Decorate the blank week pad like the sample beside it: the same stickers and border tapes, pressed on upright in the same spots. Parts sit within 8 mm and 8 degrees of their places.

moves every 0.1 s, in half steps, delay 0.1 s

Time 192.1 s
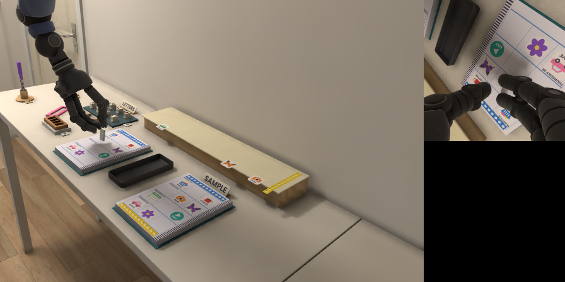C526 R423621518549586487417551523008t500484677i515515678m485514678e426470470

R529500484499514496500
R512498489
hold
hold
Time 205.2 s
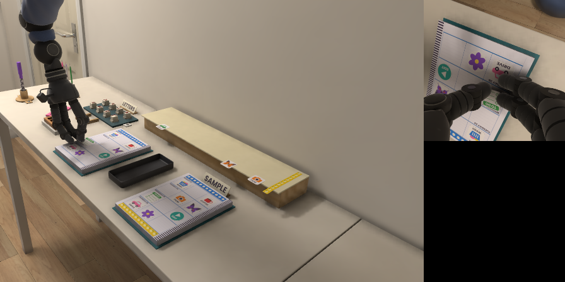C526 R404632518531593480419537546008t500484677i515514678m485514678e431483469

R531446508491498476500e435446548
R553442505496500488500e483456501
R558466490497496495500
R555490474497490497500
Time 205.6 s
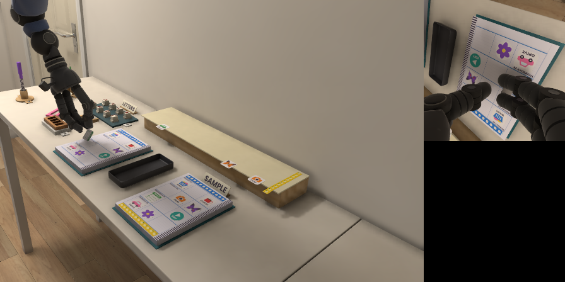C526 R413621519544586476425550542008t500484677i515514678m485514678e418471479

R548500464497490497500
R541500461499492496500
R532500462499494496500e522494474
R524500466499494497500e515494480
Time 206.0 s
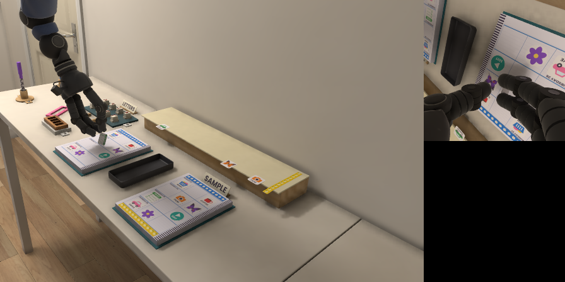C526 R424621511548585478423553536008t500484677i515514678m485514678e423468472

R513500481
hold
hold
hold
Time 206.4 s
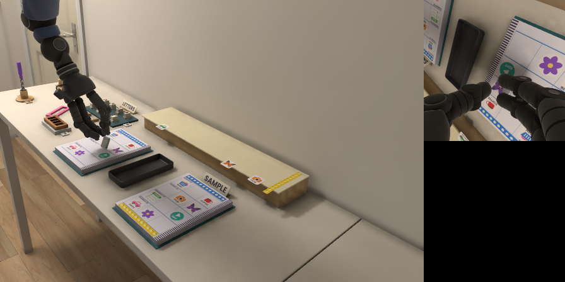C526 R427622508549585478423553534008t500484677i515514678m485514678e425467470

hold
hold
hold
hold
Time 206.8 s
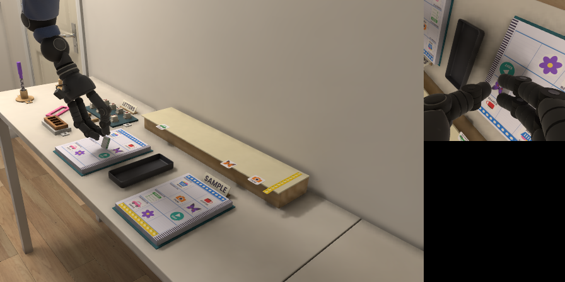C526 R427622508549585478423553534008t500484677i515514678m485514678e425467470

hold
hold
R485502506502500501500
R473508510
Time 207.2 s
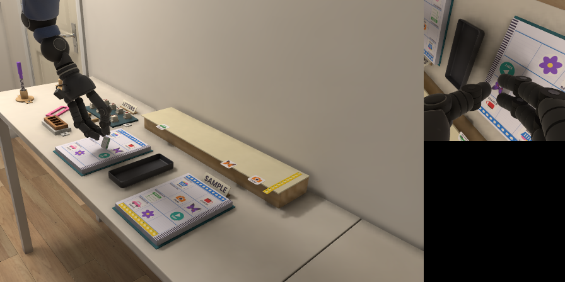C526 R426622508549585478423553535008t500484677i515514678m485514678e425467470

R463508517501500503500
R455506521
R456506519501500503500
R460506518
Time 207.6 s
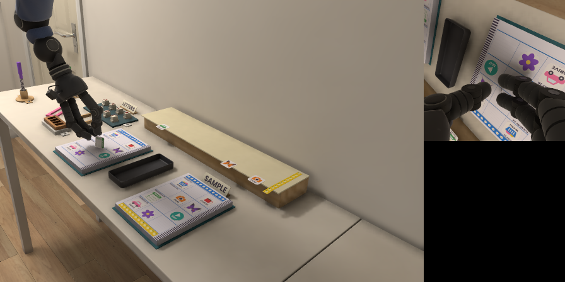C526 R418624512547586479422551535008t500484677i515514678m485514678e422469473

R465506516
R466510514501500503500e488510517
R470512513
R473514512
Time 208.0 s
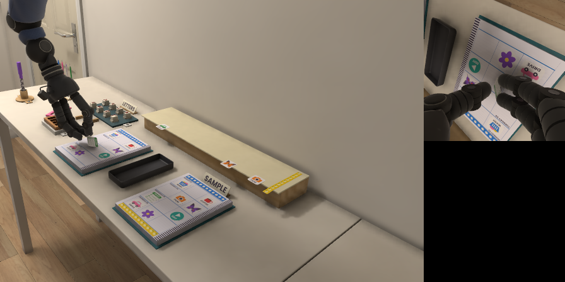C526 R411626515546587480421550536008t500484677i515514678m485514678e419472478

R473518510501500503500
R475520511
R480520508
R483518507
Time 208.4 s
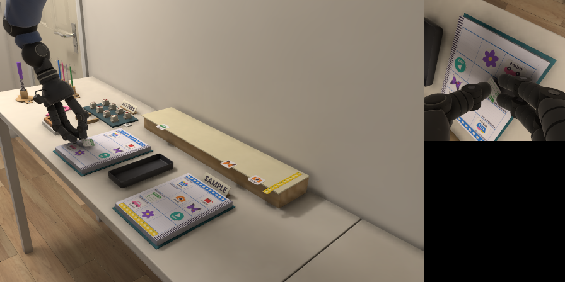C526 R406631517545587480420549536008t500484677i515514678m485514678e417476481

hold
R496500501
hold
hold
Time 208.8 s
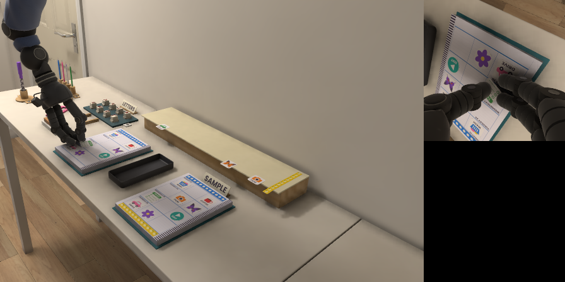C526 R405633518545587480420549536008t500484677i515514678m485514678e416478483

hold
R497500503501496509500
R496504505504492520500
R502504501506492527500
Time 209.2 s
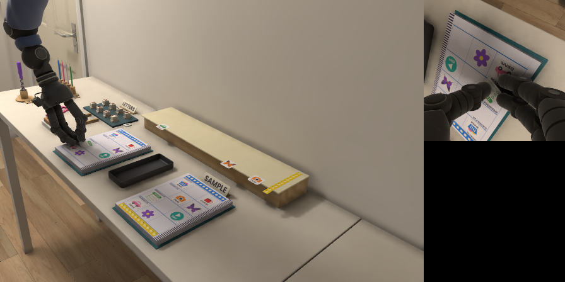C526 R404634519541589482417545534008t500484677i515514678m485514678e418478481

R507502498506492532500e586518409
R511498498507492534500e596536393
R511498498507492534500e584534396
R510498497506492532500
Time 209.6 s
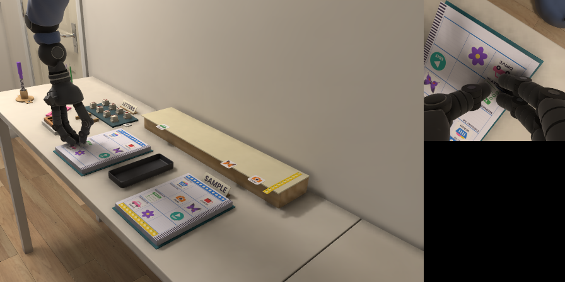C526 R405634518519597488407522530007t500484677i515514678m485514678e434481464

R506496500506494525500
R501496503504496514500
hold
hold
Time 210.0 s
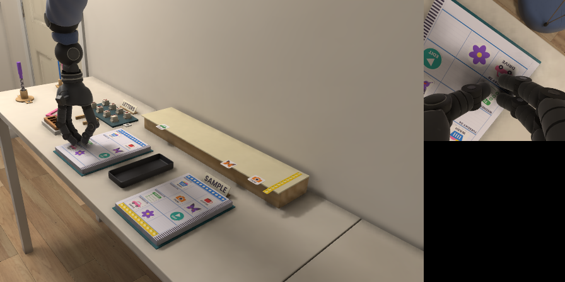C526 R407634518505600492404507527007t500484677i515514678m485514678e444484449

hold
R499498497500494500500
R499498497500488500500
R499498497500484500500
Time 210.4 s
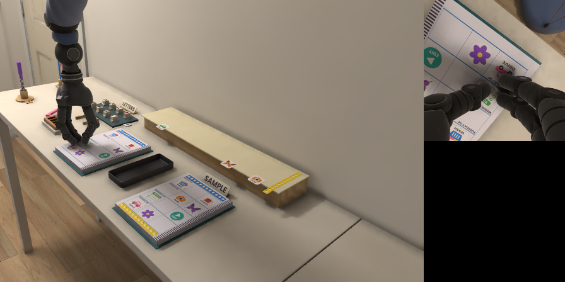C526 R407634518505600492403507524007t500484677i515514678m485514678e444484449

R498498499500484500500
R498498499
hold
hold
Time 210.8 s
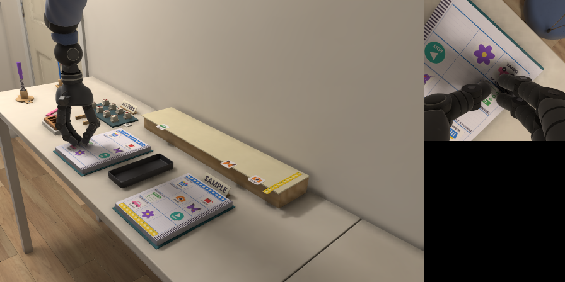C526 R407634518505600492401507516007t500484677i515514678m485514678e444483449

hold
R497500501500500506500
R500500500502500513500
R504500499502500513500
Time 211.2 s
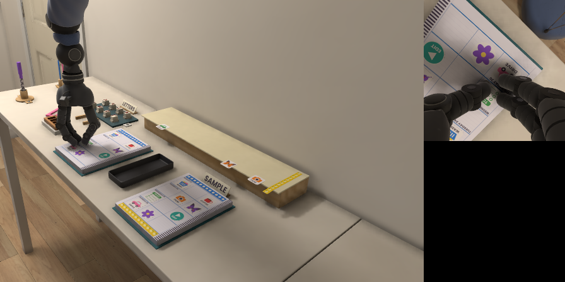C526 R407635518502600492401503516007t500484677i515514678m485514678e445484448

R504500499502502511500t500496500i500505500m500505500
R497504501501502509500t500493500i500506500m500507500
R493504502502500507500t500492501m500507500
R493504502502500507500t500491501m500504500
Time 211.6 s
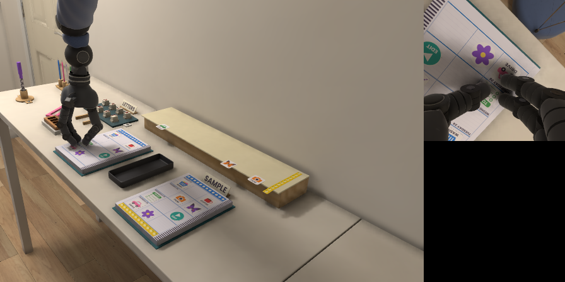C526 R407635518494600494401495516013t500483675i515518678m485519678e448487442

R493502502500500506500t500493502
R496494501501500504500t500493502m500499500
R497486501501500504500e503492491
hold
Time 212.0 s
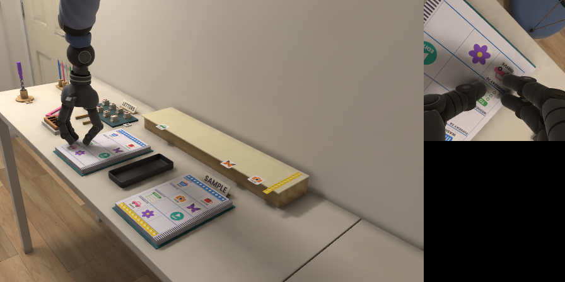C526 R407634518490599495402491516022t500476677i515520678m485521678e449487440

Rt500502500
R496508499t500504500
R497516501
R497514501
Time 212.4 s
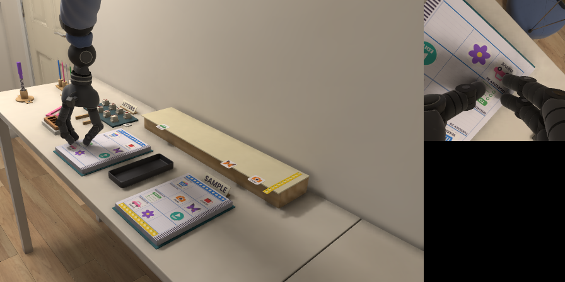C526 R407635518489599495402490516020t500477677i515520678m485520678e449487440

R496510501499500502500t500501500
hold
hold
R489494501t500503501i500496500m500496500
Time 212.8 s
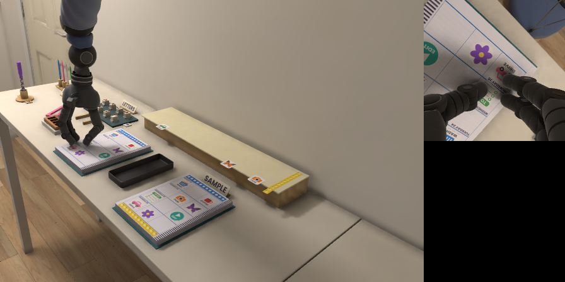C526 R407635518490599494402491517018t500479676i515520678m485520678e449487440

R490478499502498501500
R514460490503496497500t500500501i500499500m500499500
R544446477503494492500t500506498i500495499m500496499
R565454465502492488500t500501500i500499500m500499500e509454455
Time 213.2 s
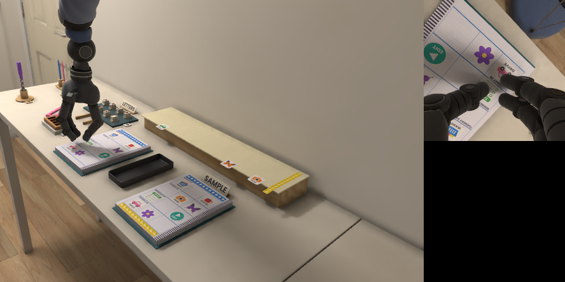C526 R409629516492600496401492514014t500481677i515517678m485517678e450484437

R580468458503492486500t500505498i500497499m500497499e508456452
R588480454503492484500t500499501i500501501m500500501e512468445
R590486453505490485500e514478439
R588490452505490485500t500498501e523502427
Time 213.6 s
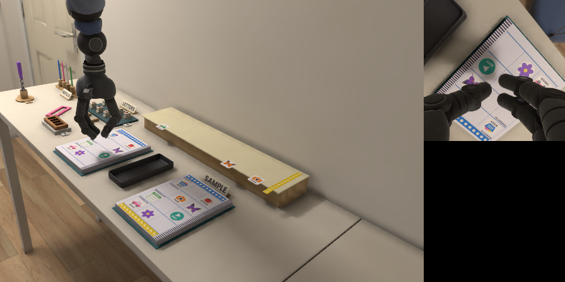C526 R428623506502600498400502508009t500484676i515516678m485516678e452474426

R586490451504490482500e535542410
R588492446504490482500e533548403
R590492446503492484500
R587492449503492484500e517524419
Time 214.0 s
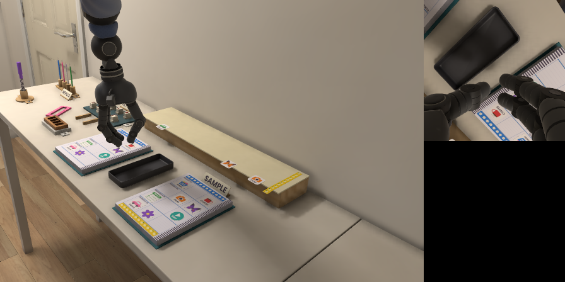C526 R449621495513599503401513500011t500483677i515516679m485516678e458478406

R584492451503492484500e517536413
R585494449503492484500e511522413
R590494448506490483500e504508421
R589492450506490483500e502510418
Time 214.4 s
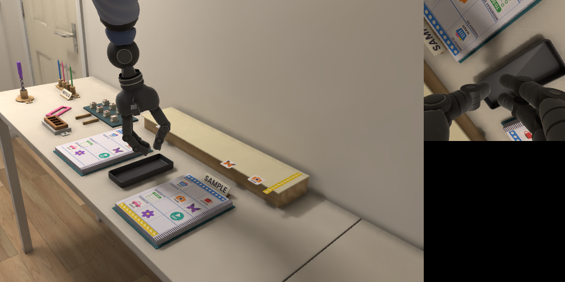C526 R469620483524597507403524494011t500483677i515516679m485516678e461482388

R587494449505492485500e504538413
R589494450503492484500e502544412
R591496451504490482500e497526423
R591496455506490483500e493516428
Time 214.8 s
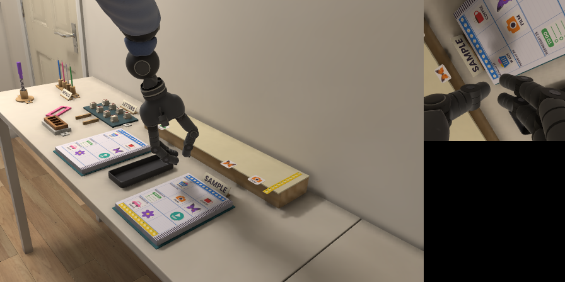C526 R490620472534593512407535488011t500483677i515516679m485516678e461487369

R591494457506490483500e492534419
R593494458506490481500e492550419
R594496460507488479500
R586498470507488479500
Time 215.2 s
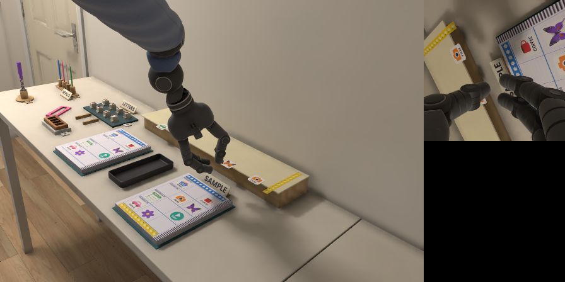C526 R511619462544588518414547483011t500483677i515516679m485516678e460493352

R576500482508490477500
R558518492508494475500
R537536498508500477500
R523536501506502481500
